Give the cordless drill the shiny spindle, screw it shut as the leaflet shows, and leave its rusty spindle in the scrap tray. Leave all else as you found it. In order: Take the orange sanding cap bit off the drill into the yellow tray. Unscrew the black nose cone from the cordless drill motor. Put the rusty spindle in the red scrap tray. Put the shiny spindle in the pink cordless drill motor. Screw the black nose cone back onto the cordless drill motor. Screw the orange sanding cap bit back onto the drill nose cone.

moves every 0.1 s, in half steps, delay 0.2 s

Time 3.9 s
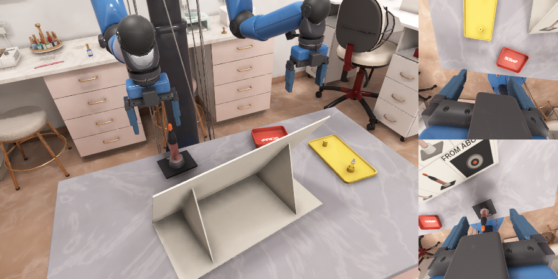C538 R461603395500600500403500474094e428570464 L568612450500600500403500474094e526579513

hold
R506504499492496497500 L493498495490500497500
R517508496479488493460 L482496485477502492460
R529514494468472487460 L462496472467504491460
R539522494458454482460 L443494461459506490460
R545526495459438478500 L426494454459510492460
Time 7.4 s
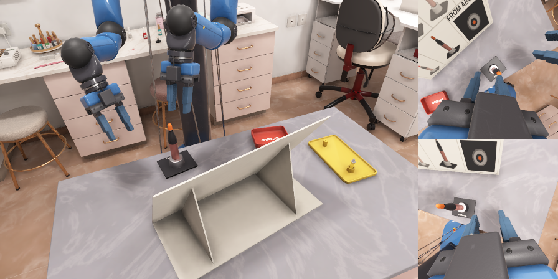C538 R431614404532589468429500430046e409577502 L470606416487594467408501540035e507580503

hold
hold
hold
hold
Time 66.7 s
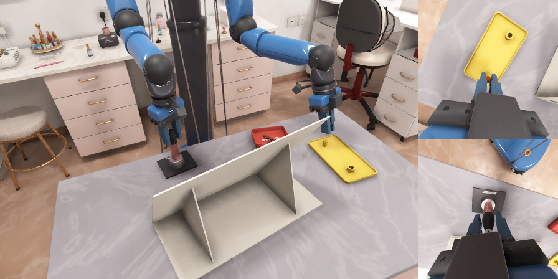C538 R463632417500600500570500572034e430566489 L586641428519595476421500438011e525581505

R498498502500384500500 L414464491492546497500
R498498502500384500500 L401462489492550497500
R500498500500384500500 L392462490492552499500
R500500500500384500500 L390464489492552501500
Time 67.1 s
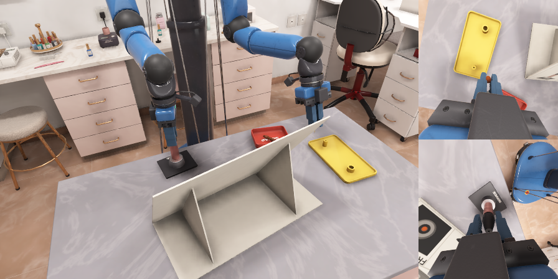C538 R463632417500600500483500599034e430566489 L572634427513594467407500463011e519582512

R502500500500384500500 L390466489492552501500
R500500500500384500500 L390466491492554501500
R500498500500384500500 L392464494493554503500
R500498500500386500500 L396464494493552503500
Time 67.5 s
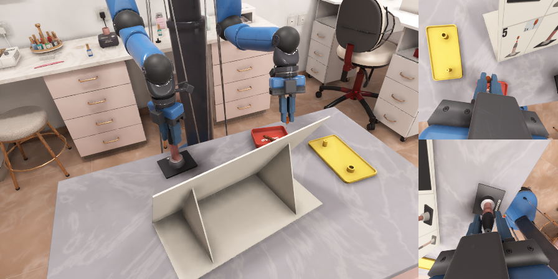C538 R463632417500600500413500550034e430566490 L549625425500591459400501501011e514582520

R500498500500384502500 L406468496493548503500
R500500500500384502500 L417474498495544503500
R500500500500384500500 L432480498497538504500
R500500500500386500500 L448486498497528504500
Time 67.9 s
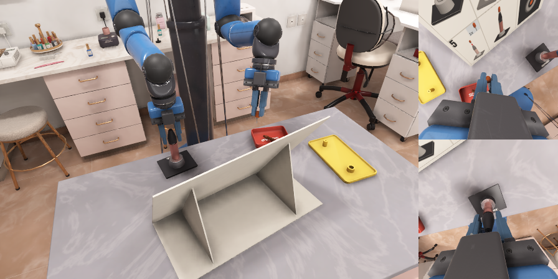C538 R463632417500600500403500476034e430566489 L528619424485589458406501535011e513582523

R500498500500386500500 L464492499497518504500
R500498500500384500500 L476494498500510502500
R500498500500384500500
R500500502500384502500
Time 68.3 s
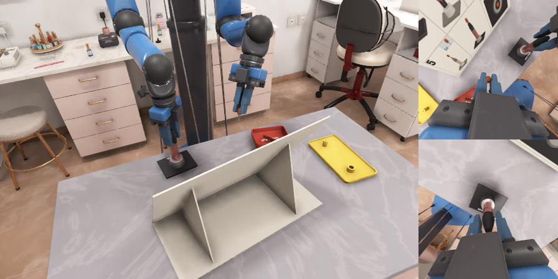C538 R463632417500600500467500406034e430566489 L514615424472588461419500558011e514582522

R500500502500384502500
R500500500500392500466 L500500500
R500498500500432500500
hold
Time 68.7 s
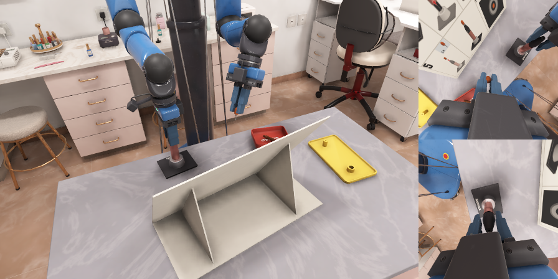C538 R463632417500600500552500414034e430566489 L513614423471588462420500560011e514582522

hold
R500500500
R500500500500500500500
R500500500500508500500
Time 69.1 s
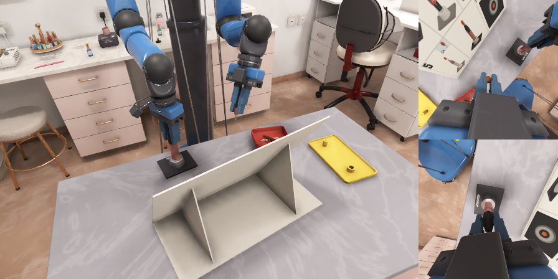C538 R463632417500600500575500433025e430566489 L513614423472588462420500560011e514582522

R500500500500548500500
R500500500500592500500
R500500500500612500500
R500500500500616500500
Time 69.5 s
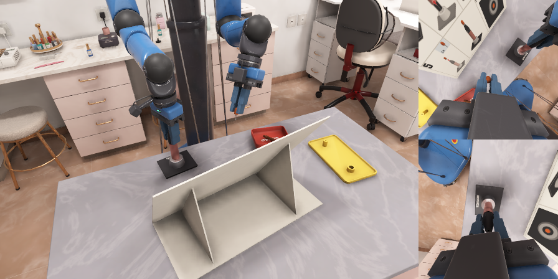C538 R463632417500600500564500423025e430566489 L513614424472588462420500560011e514582522

R500500500498616500500
R500500500498616500500
R500500500498616498500
R500500500498616500500
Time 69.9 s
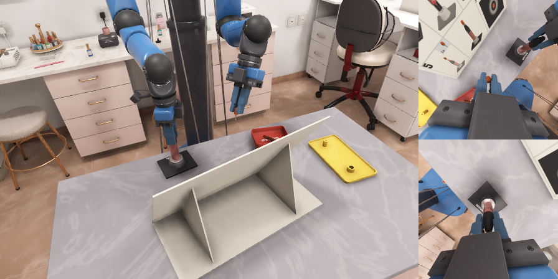C538 R463632417499600500483500402025e430566489 L513614423472588462420500560011e514582522

R500500500500616500500
R500500500500616500500
R500500500500616500500
R500500500500616500500
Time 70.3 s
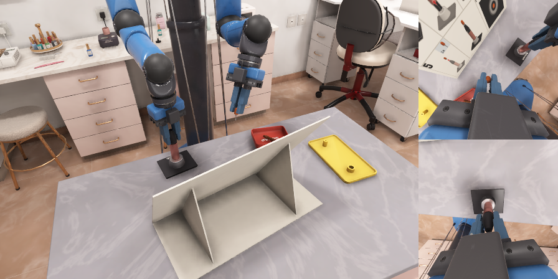C538 R463632417500600500413500451025e430566489 L513614423472588462420500560011e514582522

R500500500498616500500
R500500500498616500500
R500500500500614500500
R500500500500616500500
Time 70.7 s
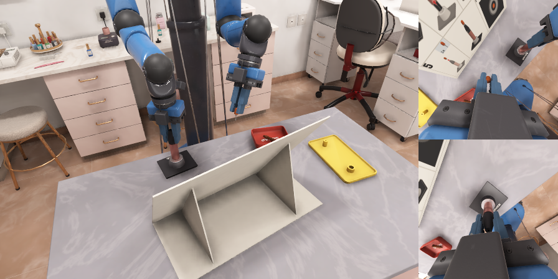C538 R463632417500600500407500536025e430566489 L513614423472588462420500560011e514582522

R500500500500616500500
R500500500500616500500
R498500500500616500500
R498500502500616500500
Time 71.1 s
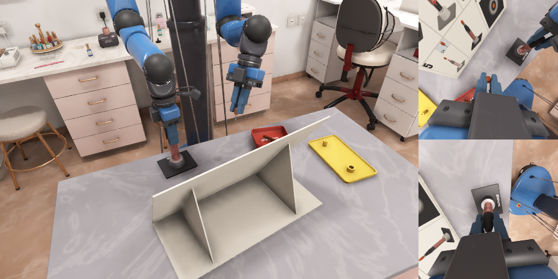C538 R463632417500600500467500594025e430566489 L513614423472588462420500560011e514582522

R500500502500616500500
R500500500500608500500
R500500500500566500500
R500500502500524500500
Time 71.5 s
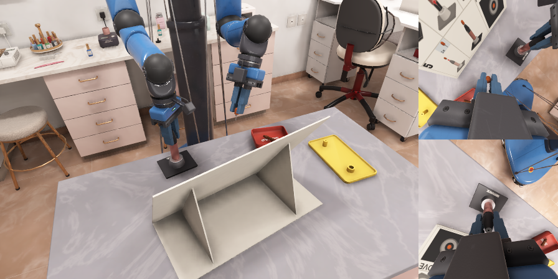C538 R463632417500600500552500585025e430566489 L513614423472588462420500559011e514582522

hold
hold
R500500500500500500514
R500500500500500500509
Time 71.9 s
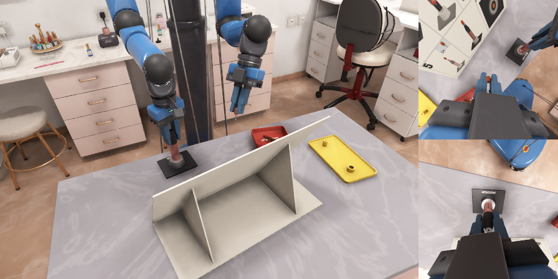C538 R463632417500600500575500566025e430566489 L513614423472588462420500559011e514582522

hold
hold
hold
hold
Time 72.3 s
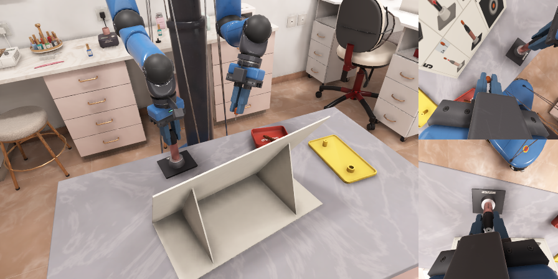C538 R463632417500600500575500566027e430566489 L513614424472588462420500560011e514582522

R500500502500492500500
R498500502500450500500
R500498500500408500500
R500498500500388500500
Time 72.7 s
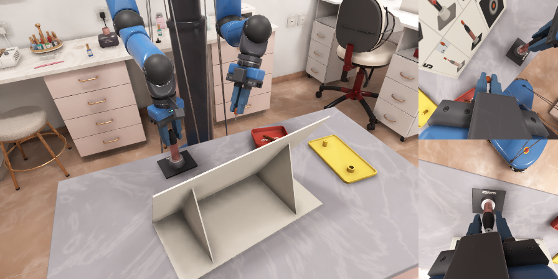C538 R463632417500600500570500571034e430566489 L513614423472588462420500560011e514582522

R500500500500384500500
R500500500500384500500
R500500500500384500500
R500498500500384500500
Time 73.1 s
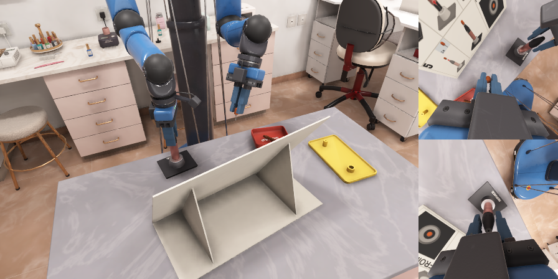C538 R463632417500600500494500600034e430566489 L513614423472588462420500559011e514582522

R500498500500384500500
R500500500500384500500
R500500502500386500500
R500500502500386500500
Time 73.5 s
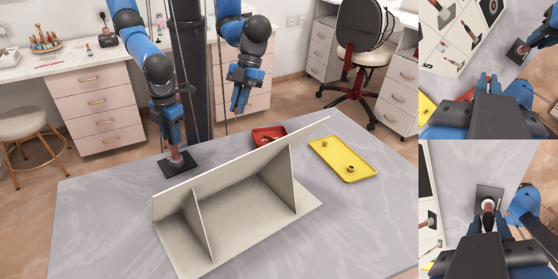C538 R463632417500600500419500559034e430566489 L513614423472588462420500560011e514582522

R500500500500384500500
R500500500500384500500
R500498500500384502500
R500498500500384502500
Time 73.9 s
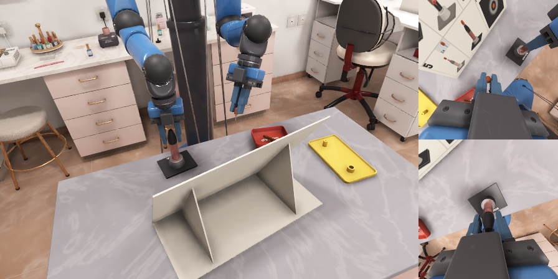C538 R463632417500600500403500476034e430566489 L513614423472588462420500560011e514582522

R500498500500384500500
R500500500500384500500
R500500500500384500500
R500500500500384500500
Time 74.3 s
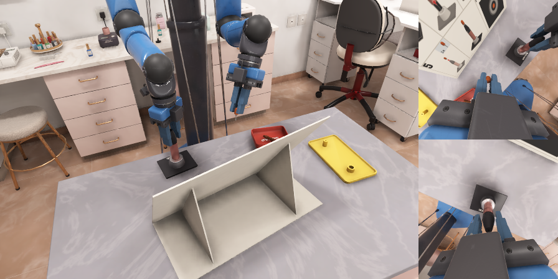C538 R463632417500600500447500415034e430566489 L513614423472588462420500559011e514582522

R500500500500386500500
R500500502500386500500
R500498502500392502466
R500500500500432502500
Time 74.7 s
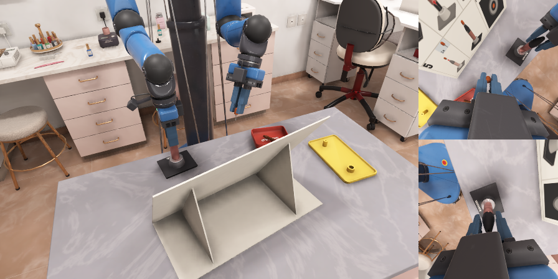C538 R463632417500600500542500409034e430566489 L513614423472588462420500559011e514582522

R500500500500476500500
hold
hold
hold
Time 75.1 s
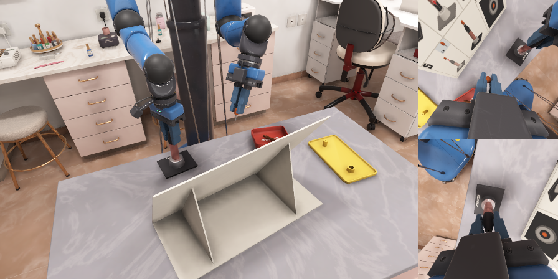C538 R463632417500600500575500434026e430566489 L513614423472588462420500559011e514582522

R500500500500508500500
R500500500500548500500
R500500500500592500500
R500500500500612500500
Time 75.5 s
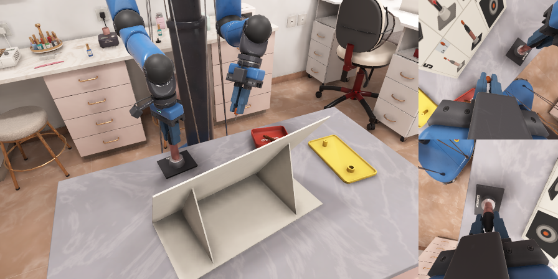C538 R463632417500600500570500428025e430566489 L513614423472588462420500559011e514582522

R500500500498616500500
R498500500498616500500
R498500500500616500500
R500500500498616500500
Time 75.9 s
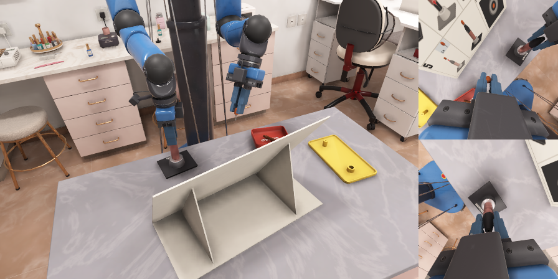C538 R463632417500600500494500400025e430566489 L513614423472588462420500560011e514582522

R500500500498616500500
R500500500498616500500
R500500502500616500500
R500500502500616500500
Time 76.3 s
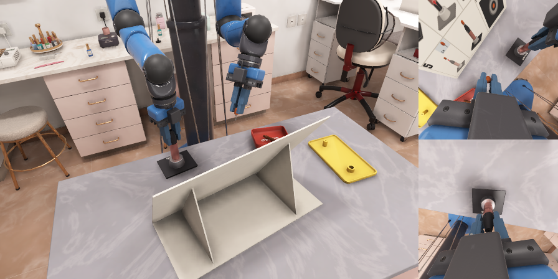C538 R463633417500600500426500433025e430566489 L513614423472588462420500560011e514582522

R500500502500616500500
R500500502500616500500
R500500502500616500500
R500500500500614500500
